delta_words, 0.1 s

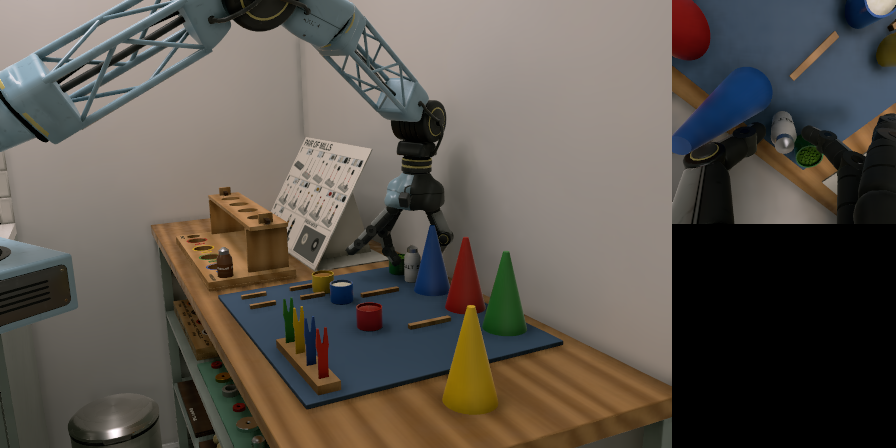R 143 354 1231, -5 100 2, -92 -5 39, 48, tips 0 -37 176, 30 122 160, 0 34 178, -30 124 157. Base. Camera 411, -1 22 98, 100 4 0

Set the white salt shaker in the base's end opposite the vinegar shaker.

R right 0 close 5t500504500i500503497m500496500r500499501 B500500500
